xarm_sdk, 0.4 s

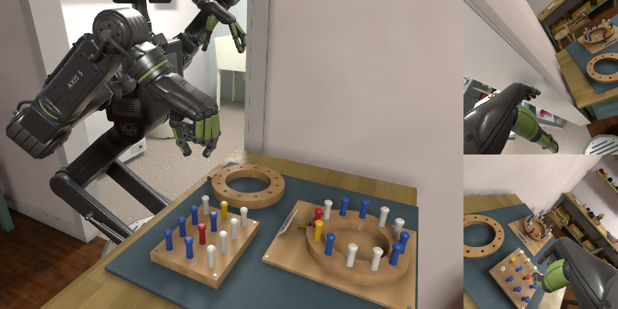R 404 -527 204, 0 0 -100, 100 9 0, 10, tips 15 29 124, 16 64 125, 6 44 74, -10 40 66, -21 39 59. L 295 -5 308, 0 0 -100, -100 0 0, 96, tips 15 12 123, 21 -106 124, 4 -106 125, -13 -107 122, -28 -104 102. Camera 599 -1012 441, -24 87 -43, 96 26 0
right.set_servo_cartesian([404.2, -527.0, 203.6, -179.9, -0.2, 94.9])
right.set_gripper_position(85)
right.move_thumb(15.2, 29.3, 123.9)
right.move_index(15.8, 64.0, 124.9)
right.move_middle(6.1, 43.7, 73.6)
right.move_ring(-9.7, 40.1, 65.7)
right.move_little(-21.1, 39.1, 59.4)
left.set_servo_cartesian([295.4, -5.0, 308.4, 179.9, 0.1, -90.0])
left.set_gripper_position(850)
left.move_thumb(15.1, 12.0, 123.1)
left.move_index(21.1, -105.7, 124.2)
left.move_middle(4.0, -106.2, 125.3)
left.move_ring(-12.5, -106.9, 121.5)
left.move_little(-28.1, -104.4, 102.2)

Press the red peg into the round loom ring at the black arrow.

right.set_servo_cartesian([416.3, -551.7, 149.3, -179.7, -0.1, 97.1])
right.set_gripper_position(98)
right.move_thumb(15.2, 28.5, 123.9)
right.move_index(14.9, 65.2, 125.0)
right.move_middle(6.1, 43.7, 74.6)
right.move_ring(-9.7, 40.0, 66.2)
right.move_little(-21.3, 39.1, 59.8)
left.set_servo_cartesian([295.1, -4.8, 308.5, 179.9, 0.0, -90.0])
